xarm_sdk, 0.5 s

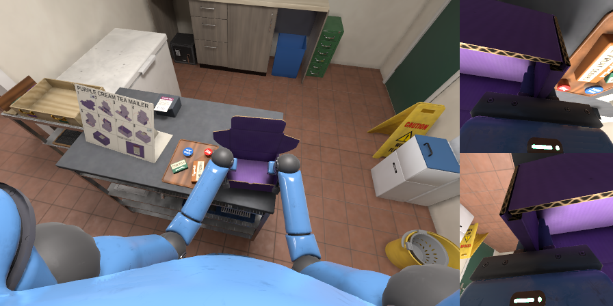R 525 -153 68, 37 -1 -93, 2 100 0, 13. L 527 67 68, 37 -1 -93, 2 100 0, 13. Base. Camera 101 10 837, 55 5 -84, 10 -99 0
right.set_servo_cartesian([525.1, -153.4, 68.0, 180.0, 21.9, 179.0])
right.set_gripper_position(120)
left.set_servo_cartesian([526.6, 67.1, 68.0, -179.8, 21.8, 179.2])
left.set_gripper_position(120)
base.move(0.0, 0.0, 0.0)

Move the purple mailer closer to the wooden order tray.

right.set_servo_cartesian([524.4, -156.4, 68.5, 179.9, 21.9, 178.9])
right.set_gripper_position(46)
left.set_servo_cartesian([526.8, 67.2, 69.1, -179.9, 21.7, 179.6])
left.set_gripper_position(35)
base.move(17.4, 66.2, -6.6)
